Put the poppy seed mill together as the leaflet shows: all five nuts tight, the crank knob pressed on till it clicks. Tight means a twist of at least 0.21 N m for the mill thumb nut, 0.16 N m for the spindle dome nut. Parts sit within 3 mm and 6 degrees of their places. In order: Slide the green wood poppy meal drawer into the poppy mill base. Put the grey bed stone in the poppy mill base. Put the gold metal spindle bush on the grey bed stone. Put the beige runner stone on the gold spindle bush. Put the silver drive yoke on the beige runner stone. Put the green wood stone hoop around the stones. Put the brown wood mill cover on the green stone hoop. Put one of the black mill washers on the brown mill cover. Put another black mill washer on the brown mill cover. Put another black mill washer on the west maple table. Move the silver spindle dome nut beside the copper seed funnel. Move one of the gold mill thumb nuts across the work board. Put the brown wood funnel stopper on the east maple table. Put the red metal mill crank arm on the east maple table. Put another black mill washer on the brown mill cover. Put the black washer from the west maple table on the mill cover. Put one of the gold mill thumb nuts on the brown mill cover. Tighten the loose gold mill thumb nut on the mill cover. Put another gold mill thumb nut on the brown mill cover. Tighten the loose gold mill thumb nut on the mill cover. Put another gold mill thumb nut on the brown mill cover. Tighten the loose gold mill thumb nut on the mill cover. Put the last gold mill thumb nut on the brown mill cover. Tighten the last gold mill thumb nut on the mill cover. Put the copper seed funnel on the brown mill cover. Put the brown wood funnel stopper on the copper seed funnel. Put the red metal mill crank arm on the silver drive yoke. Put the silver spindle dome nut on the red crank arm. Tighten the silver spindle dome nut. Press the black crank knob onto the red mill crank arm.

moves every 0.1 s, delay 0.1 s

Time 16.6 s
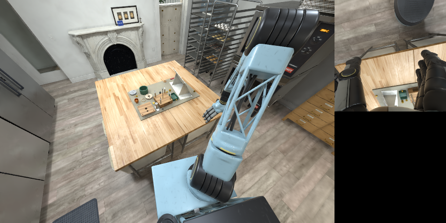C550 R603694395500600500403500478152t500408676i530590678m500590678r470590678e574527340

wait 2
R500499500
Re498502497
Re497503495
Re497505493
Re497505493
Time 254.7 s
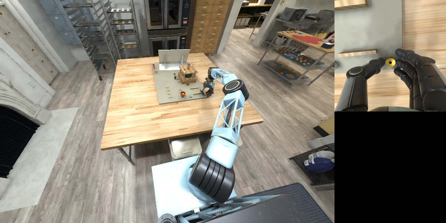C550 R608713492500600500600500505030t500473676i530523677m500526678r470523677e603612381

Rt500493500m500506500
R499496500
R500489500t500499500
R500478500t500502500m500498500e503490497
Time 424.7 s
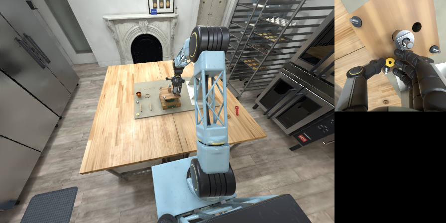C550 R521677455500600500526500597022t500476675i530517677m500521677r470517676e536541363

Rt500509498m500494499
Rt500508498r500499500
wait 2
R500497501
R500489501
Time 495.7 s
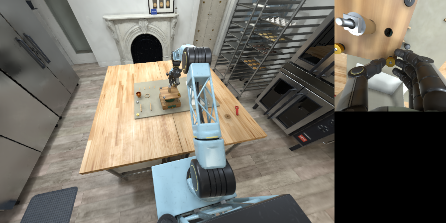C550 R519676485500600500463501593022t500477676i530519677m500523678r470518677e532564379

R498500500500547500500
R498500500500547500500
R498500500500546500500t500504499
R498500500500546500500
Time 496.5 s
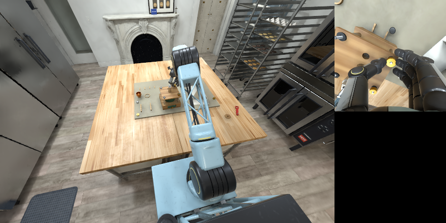C550 R518676485500600500583500556023t500478676i530519677m500524679r470519678e519564378

R499500500500546500500m500493498
R499500500499546500500t500503499i500499499m500492497r500499499
R499501499499546500500t500504499
R499501499500546500500i500499500m500491498r500498500
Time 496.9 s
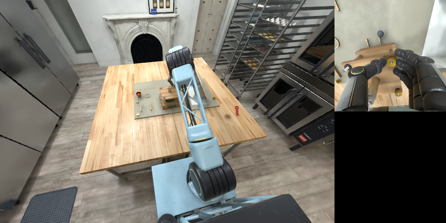C550 R518676486500600500600500491023t500479675i530519677m500525679r470519677e513566378

R499500499500546500500t500505499i500499500m500491498
R499500499500543500500t500506498r500498500
R499501500500536500500i500498500
R499500499499525500500t500504499i500499500m500493498
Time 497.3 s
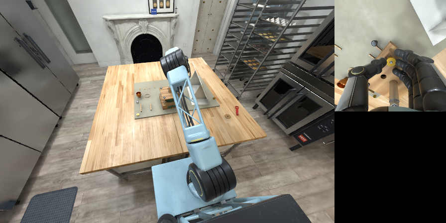C550 R518676486500600500572500431022t500479675i530518677m500524679r470518677e508569377

R498500499499512500500t500503499i500500501r500501500
Rt500502499i500501500m500494498
Rt500501500i500502501r500502501
Rm500495499
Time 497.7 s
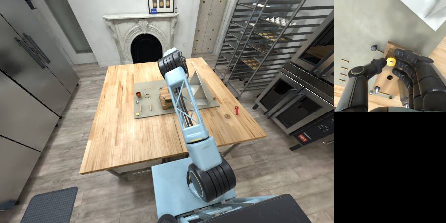C550 R518676486500600500554500416022t500479676i530518677m500524679r470518677e506570377

Rt500501500i500501500m500498499r500501500
R499500500500498500500t500500499i500499499m500500501r500499499
R499500500500495500500i500499500m500501500
R500500500500492500500t500499500i500501500r500501500
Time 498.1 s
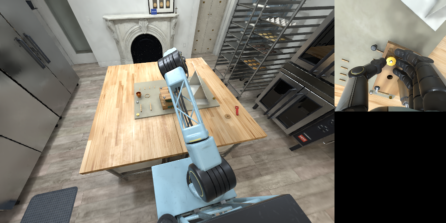C550 R518676486500600500555500417024t500478676i530519677m500525679r470518677e506570377

R501500500500489500500m500500499
R501500500501484500500t500498500i500502500m500501499r500502500
R500500500501475500500t500494500i500505500m500505500r500506500
R500500499500464500500t500492500i500508500m500507499r500508500
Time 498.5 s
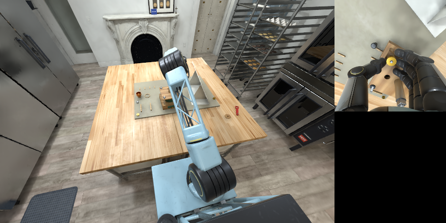C550 R518676486500600500568500427026t500477676i530519677m500526678r470519677e507569377

R501500500500457500500m500504500r500507501
R501499500500455500500i500505501m500500499r500505501
R500499499500455500500m500497500
R500499499500455500500
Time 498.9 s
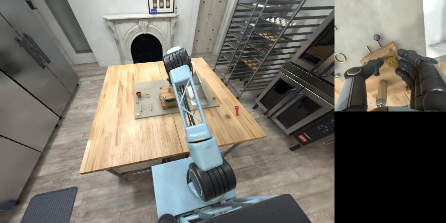C550 R518676486500600500597500477038t500470676i530527678m500531678r470527678e512567378

R500500500500454500500i500501500
R501500500500453500500
R501499500500453500500
R501499500500454501500
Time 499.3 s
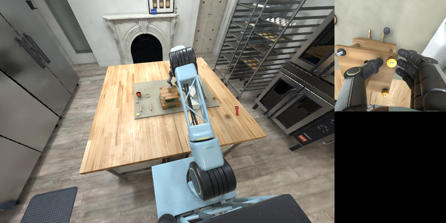C550 R518676485501600500590500544036t500469676i530528678m500529678r470528678e518565378

R501500500500454501500
R501500500500453500500
R500500499500453500500
R500500499500453500500
